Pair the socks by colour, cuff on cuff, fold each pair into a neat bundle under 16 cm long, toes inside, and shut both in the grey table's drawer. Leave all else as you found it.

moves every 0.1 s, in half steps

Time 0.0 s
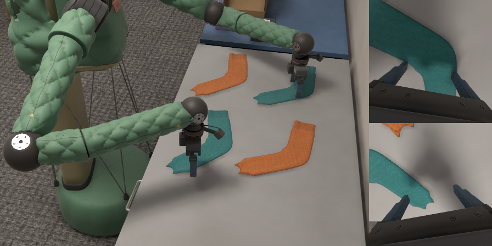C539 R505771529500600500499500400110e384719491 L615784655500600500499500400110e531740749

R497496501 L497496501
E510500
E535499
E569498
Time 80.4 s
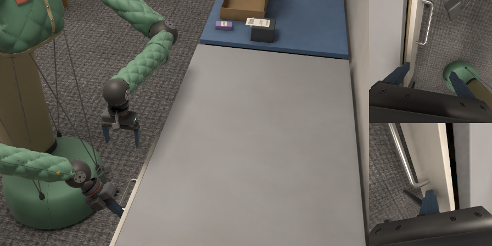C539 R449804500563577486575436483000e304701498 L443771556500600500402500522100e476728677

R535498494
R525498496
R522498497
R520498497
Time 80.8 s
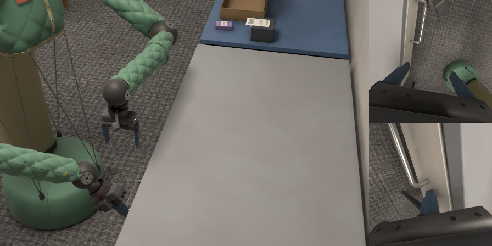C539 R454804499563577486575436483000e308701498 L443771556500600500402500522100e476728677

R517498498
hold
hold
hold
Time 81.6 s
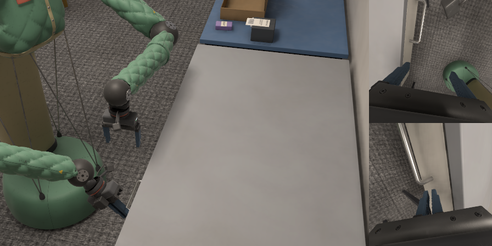C539 R448801501563577486575436483013e302699497 L444772555500600501402500522100e476728677

R419442522500500500534
R433438520500500500540
R454444515500500500533
R470454510e477474498
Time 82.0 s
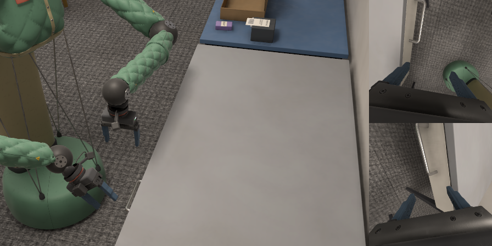C539 R434790504563576485575436483080e286692497 L443771556500600500402500522100e476728677

R485472506e495480496
Re507494498
hold
hold
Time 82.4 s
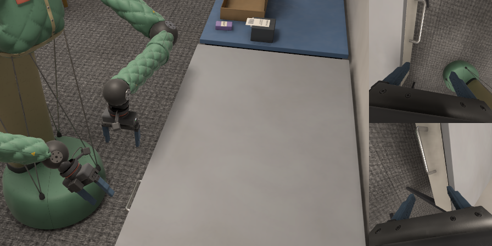C539 R432787504563577485575436483080e284689496 L443771556500600501402500522100e476728677

hold
hold
hold
R500498503
hold
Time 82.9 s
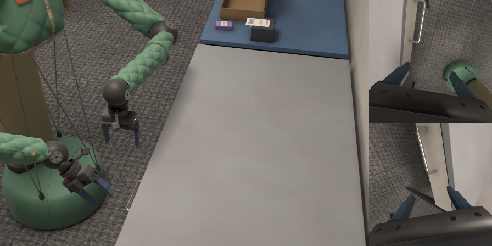C539 R432787504563577485575436483080e284689496 L443771556500600500402500522100e476728677

R499498502
hold
hold
hold
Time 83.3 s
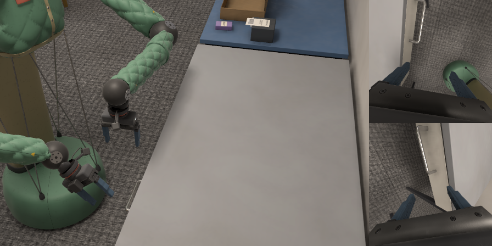C539 R432787504563577485575436483080e284689496 L443771556500600500402500522100e476728677

hold
hold
hold
hold
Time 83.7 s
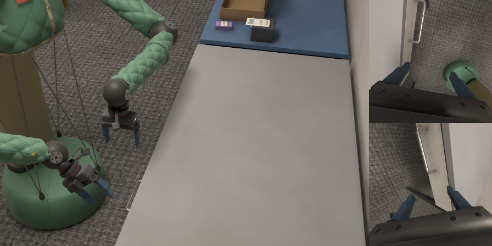C539 R432787504563577485575436483080e284689496 L443771556500600500402500522100e476728677

done
